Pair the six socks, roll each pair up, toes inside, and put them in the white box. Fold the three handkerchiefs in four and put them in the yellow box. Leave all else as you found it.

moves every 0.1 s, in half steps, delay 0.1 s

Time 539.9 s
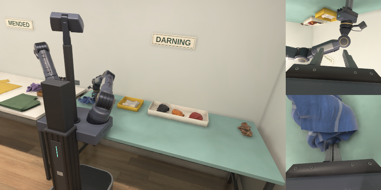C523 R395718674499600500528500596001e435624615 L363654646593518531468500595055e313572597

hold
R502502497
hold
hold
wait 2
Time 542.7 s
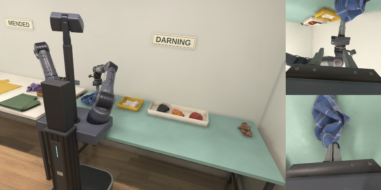C523 R400686670500600500528500596002e441603608 L363654646593518531468500595055e313572597

hold
hold
hold
hold
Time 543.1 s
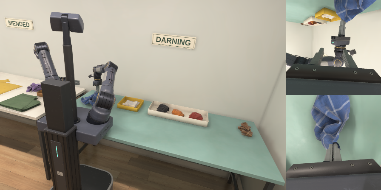C523 R400686670500600500528500596002e441603608 L363654646593518531468500595055e313572597

hold
hold
hold
hold
R506478494502502504500
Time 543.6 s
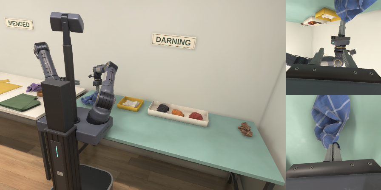C523 R400686670500600500528500596002e441603608 L363654646593518531468500595055e313572597

R510458492503502509500
R514446490504500512500
R512450489504498512500
R512450489502500511500
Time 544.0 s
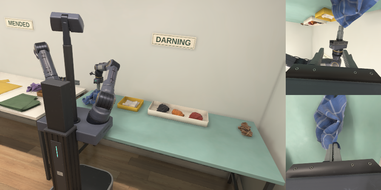C523 R402678669494600502529500596002e446598606 L364654646593518531468500595055e313572597

R514450490502500511500
R512448489502500511500
R514448490504500512500
R512448489504500512500
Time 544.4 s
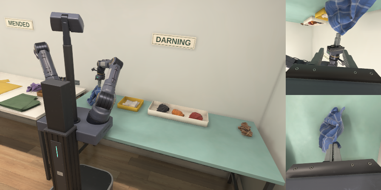C523 R404668668487599504529500596002e453593601 L363654646593518531468500595055e313572597

R512450489502500511500
R514450490503500509500
R514450490503500509500e532486480
R515448488504500512500
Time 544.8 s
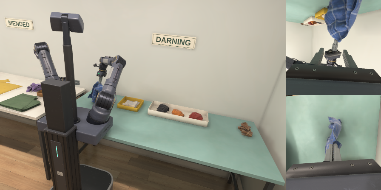C523 R406658666479598507529500596002e459588597 L363654646593518531468500595055e313572597

R515450488504500512500
R515450488504500512500
R512450489504500512500
R512448489503500514500
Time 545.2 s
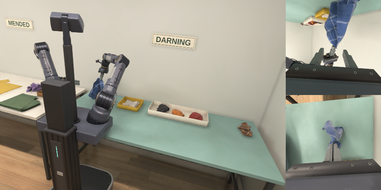C523 R409647664471595509529499596002e465584592 L363654646593518531468500595055e313572597

R515450488503500514500
R515448488504500512500
R516450487504500512500
R513450487504500512500
